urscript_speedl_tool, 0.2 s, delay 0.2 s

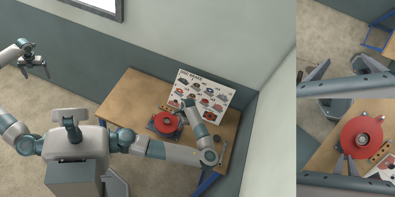R 330 1338 778, 0 100 0, -14 0 99, 16. L -628 1172 1009, 0 100 0, 100 0 9, 128. Base. Camera 1442, 7 80 60, 100 -8 0

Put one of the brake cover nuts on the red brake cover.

speedl(in_tool([-0.003, 0.007, 0.000, 0.00, 0.00, 2.03]), a=5) # right
rq_move(243) # right
speedl(in_tool([0.000, 0.000, 0.000, 0.00, 0.00, 0.00]), a=5) # left
rq_move(0) # left
set_base([0.000, 0.000, 0.00])
